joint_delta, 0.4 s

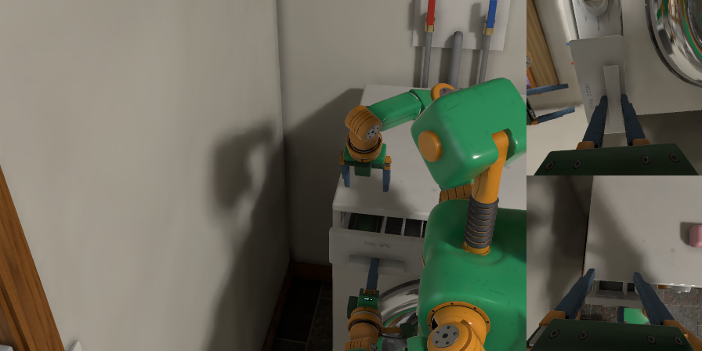R joints -26 117 54 123 109 -115 -41, 267 -313 904, 0 -39 -92, -100 1 0, 72. L joints 59 9 -120 95 -98 -30 -117, 232 -204 755, 2 -100 0, 0 0 -100, 24. Torso joints 623. Camera 133 900 1827, 23 -77 -59, -97 -25 -6

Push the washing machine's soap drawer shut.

R520477482488479485463500 L471371528359507524537476
